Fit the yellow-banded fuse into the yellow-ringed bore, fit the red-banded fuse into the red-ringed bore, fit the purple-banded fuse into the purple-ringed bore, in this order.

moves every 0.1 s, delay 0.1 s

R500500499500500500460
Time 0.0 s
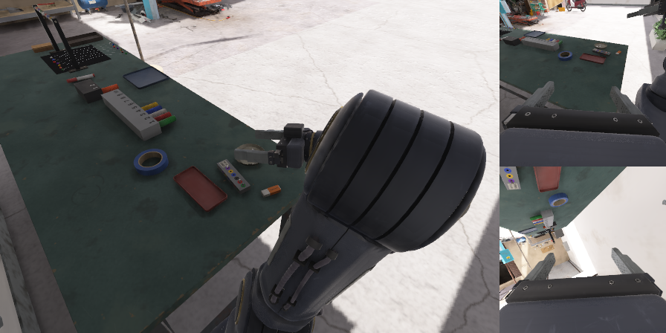C545 R499589360407519532463473411110e526532284 L400599283534540585591510459110e429537185

R499501502501498497460
R497502506502496491460 L501499499
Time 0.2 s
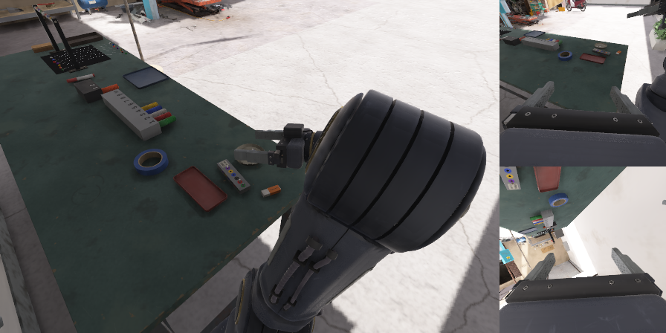C545 R499589360407520532463474411110e525532284 L400599283534540585591510459110e429537185

R495506509503494487500 L501499499
R495509511503492485500
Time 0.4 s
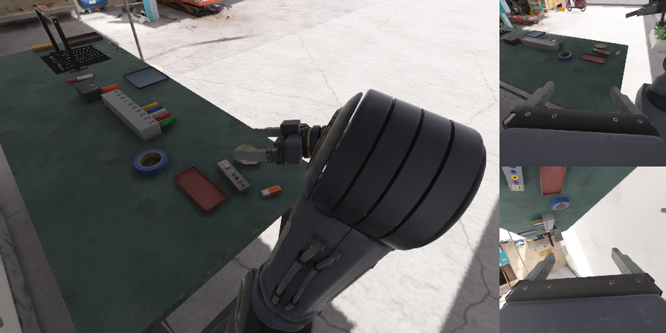C545 R498590362408527529465478409105e526532284 L400599283534540585591510459110e429537185

R494512513503492484460
R494513513504492484460
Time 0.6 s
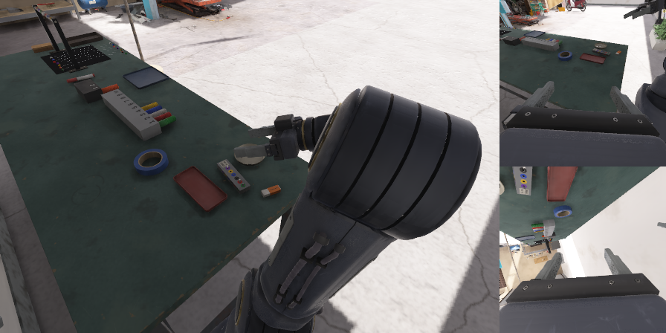C545 R497592365410537524469484406076e526533286 L400599283534540585591510459110e429537185

R495514512504492483460
R496515511504492483460
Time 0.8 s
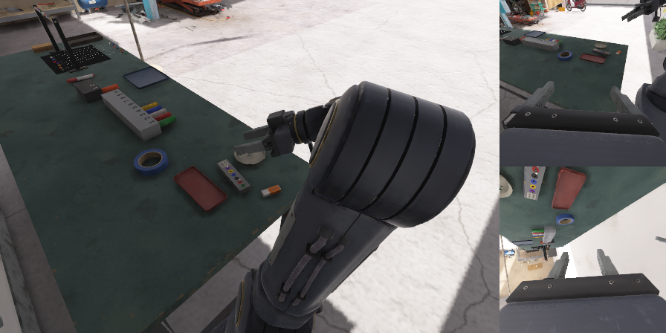C545 R495596367414547519474491404047e527533288 L400599283534540585591510459110e429537185

R497516510504492484469
R497516510503492484500
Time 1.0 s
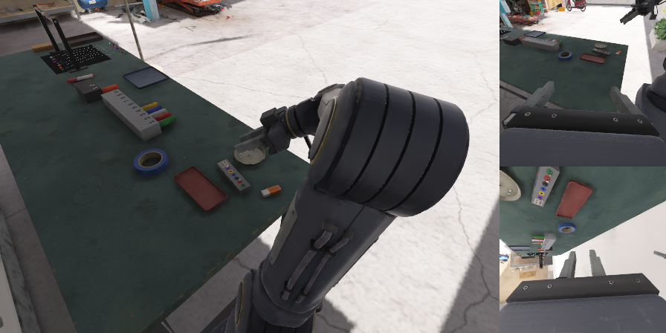C545 R494599370420558515479497402018e527533290 L400599283534540585591510459110e429537185

R497517510503493483500
R498517510504493484500
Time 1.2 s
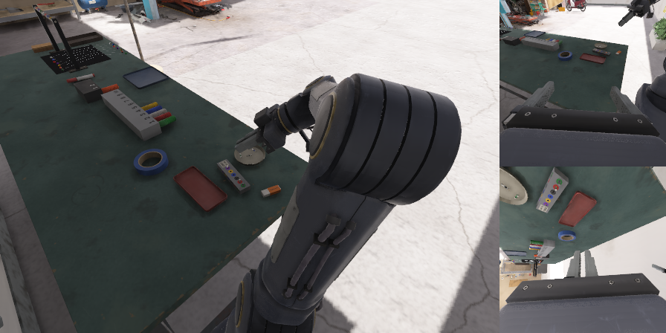C545 R494603372427567512485501401008e528533293 L400599283534540585591510459110e429537185

R498517509504492484500
R498517509504492484500
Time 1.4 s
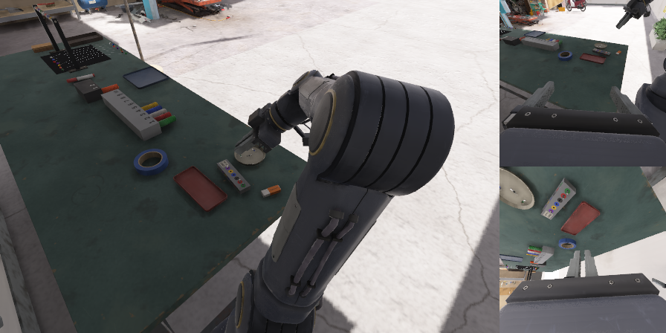C545 R493607375435575510491506401008e528534296 L400599283534540585591510459110e429537185

R499518508504492483500
R500517508504492483500
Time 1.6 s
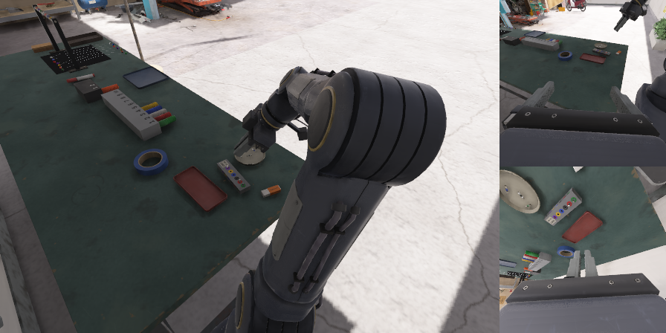C545 R493611377444583508499509400008e528534298 L400599283534540585591510459110e429537185

R500517508503492484500
R500517507503492484500
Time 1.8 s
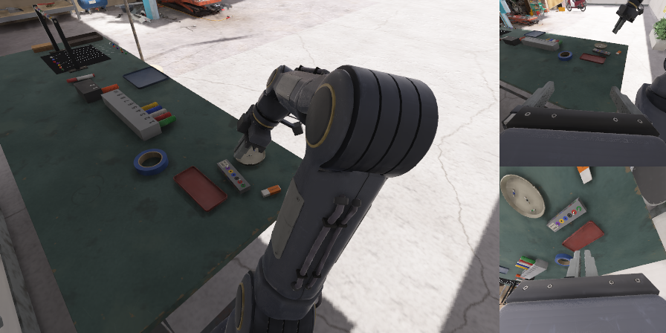C545 R493615379455589508506512401008e529535301 L400599283534540585591510459110e429537185

R500517507504492484500
R501517507504492484500
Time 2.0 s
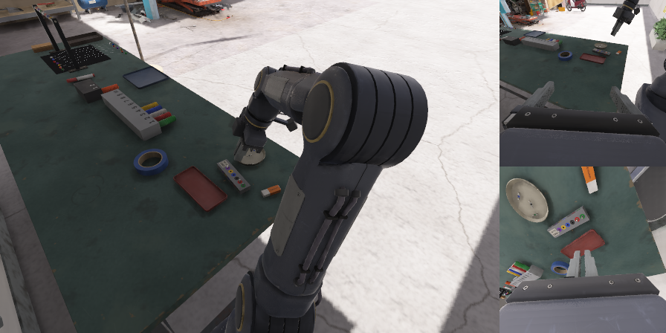C545 R492619381466594507514513402008e528535304 L400599283534540585591510459110e429537185

R501518506504492484500
R501518506504492484500
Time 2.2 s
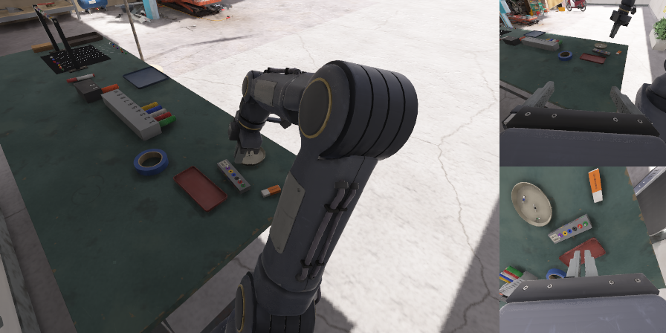C545 R493623382477597508522513403008e528536308 L400599283534540585591510459110e429537185

R501518505503492483500
R502517505503492483500
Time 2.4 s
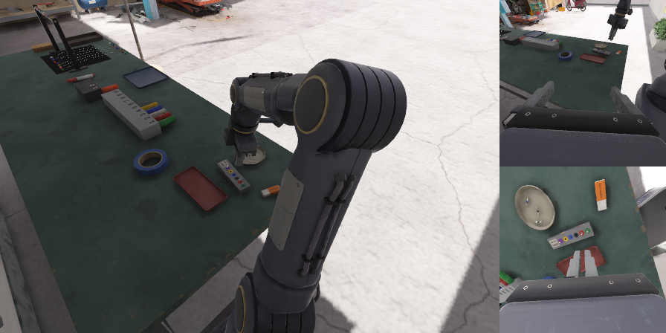C545 R493627384489599510529513405008e528537311 L400599283534540585591510459110e429537185

R502518505504492483500
R502518505504492484500
